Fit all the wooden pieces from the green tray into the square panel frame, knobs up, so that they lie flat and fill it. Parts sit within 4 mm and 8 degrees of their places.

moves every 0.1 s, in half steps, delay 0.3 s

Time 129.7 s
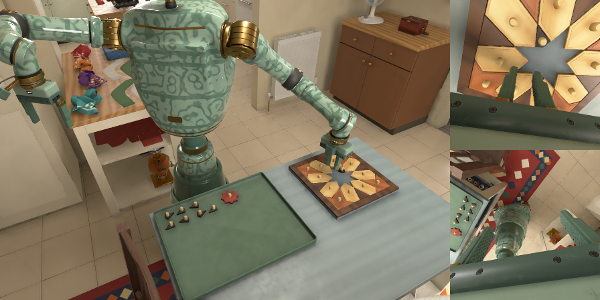C539 R365623434499600500403499526110e325569491 L591705464501600501560500420026e559641525

L385504456e476518501
L385504456e475522495
L385504456e475526491
L385504456e474526485
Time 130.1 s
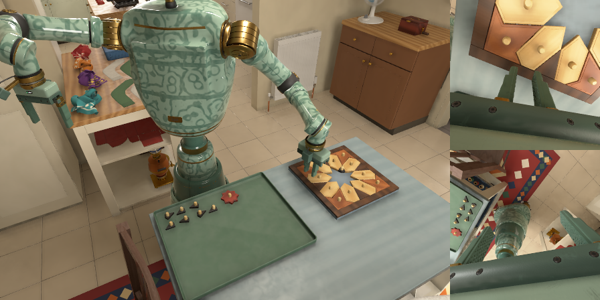C539 R365623434499600499403499526110e325569491 L568705456501600501560500420026e555645524

L385504458e472528479
L387502458e465530476
L385502458e459532472
L387502458498500502500e452530469
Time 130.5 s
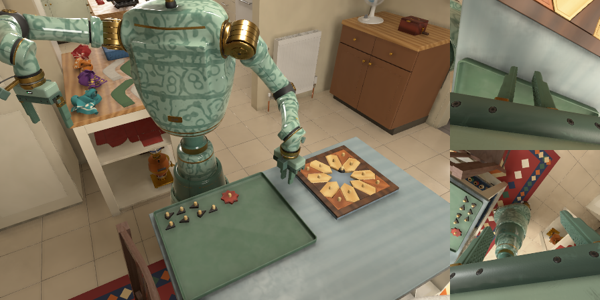C539 R365623434499600500403499526110e325569491 L545705448501600501560500420026e550652516

L387504458e446530468
L387504458500500502500e440528466
L387502460e434526465
L387502460e430522467
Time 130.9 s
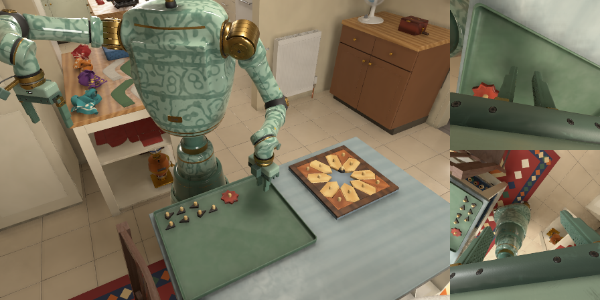C539 R365623434499600499403499526110e325569491 L521705440501600501559500420026e541660505

L387504460e426516468
L387504458
L391504460
L395506461
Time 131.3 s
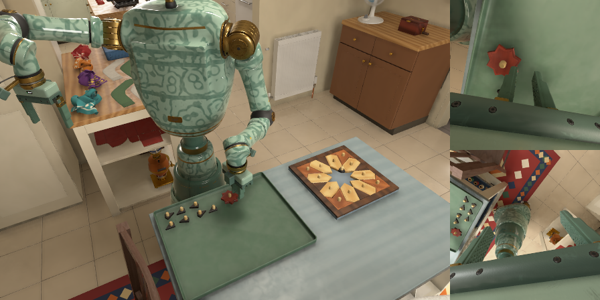C539 R365623434499600500403499526110e325569491 L498705432501600501559500420026e525666493

L412514467500502502500
L435526475
L462528484
hold
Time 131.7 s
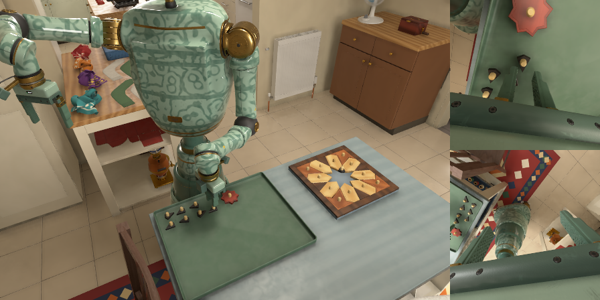C539 R364623434499600499403499526110e325569491 L476705424501600501560500420026e509667482

hold
hold
L500506498
hold
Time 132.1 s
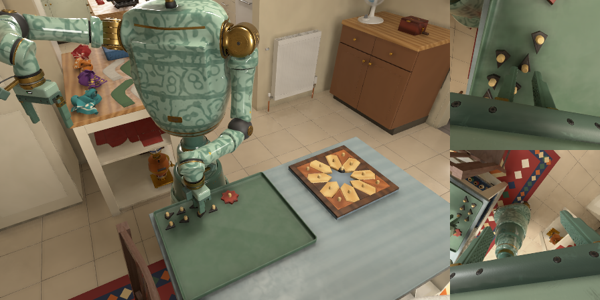C539 R365623434499600499403499526110e325569491 L466709421501600502559501419026e505666477

L498508498
L498508498
hold
hold
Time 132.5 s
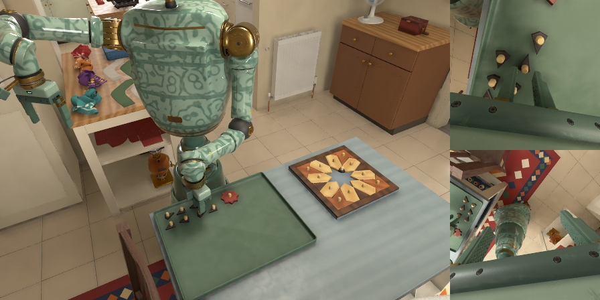C539 R364623434499600499403499526110e325569491 L467709421500600501559501419026e505666477

L500520496
L500532496
L498532496
L498524496
